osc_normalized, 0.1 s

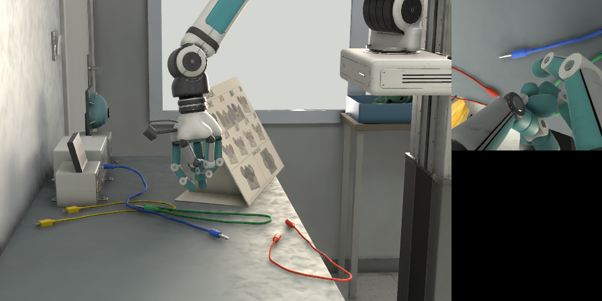R 548 332 108, -12 18 -98, -61 -79 -7, 24, tips 0 31 91, 22 -7 146, 13 18 147, 7 -4 126, 18 3 107. Base. Camera 616 1827 515, -8 -97 -22, -100 8 1

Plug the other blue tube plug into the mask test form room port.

[-0.021, 0.025, -0.084, 0.000, 0.000, 0.000, 0.66, 0.000, 0.000, 0.000, 0.000, 0.000, 0.000, 0.000, 0.000, 0.000, 0.000, 0.000, 0.000, 0.000, 0.000, 0.000, 0.000, 0.000, 0.000]
